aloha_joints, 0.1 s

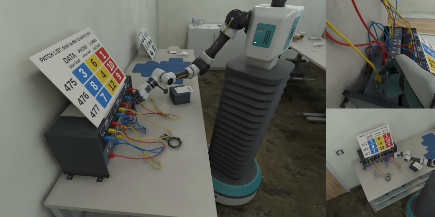R joints 13 25 82 21 -33 -60, 586 -456 84, 54 -59 -60, 76 65 5, 3, tips 16 34 124, 16 62 125, 6 44 69, -10 40 62, -21 40 56. Torso joints 448. Base. Camera 1116 295 683, -59 -56 -58, -69 72 0
[0.231, 0.433, 1.428, 0.370, -0.572, -1.049, 0.03, 0.016, 0.034, 0.124, 0.016, 0.062, 0.125, 0.006, 0.044, 0.069, -0.010, 0.040, 0.062, -0.021, 0.040, 0.056, 0.448, 0.000, 0.000, 0.000]

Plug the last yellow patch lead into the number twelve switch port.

[0.245, 0.406, 1.444, 0.286, -0.646, -0.992, 0.13, 0.015, 0.028, 0.125, 0.015, 0.065, 0.126, 0.006, 0.043, 0.073, -0.010, 0.040, 0.064, -0.021, 0.039, 0.060, 0.448, 0.000, 0.000, 0.000]
